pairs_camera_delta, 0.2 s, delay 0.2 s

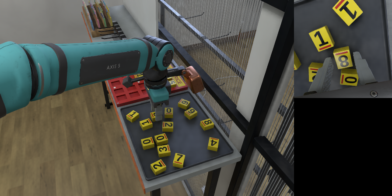R 31 47 826, 4 76 65, -27 -62 74, 38. Camera 606, -4 -76 -65

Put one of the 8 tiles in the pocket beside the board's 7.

position x=+0 y=+5 z=+5 rotation rx=+0.1 ry=+0.0 rz=+0.0
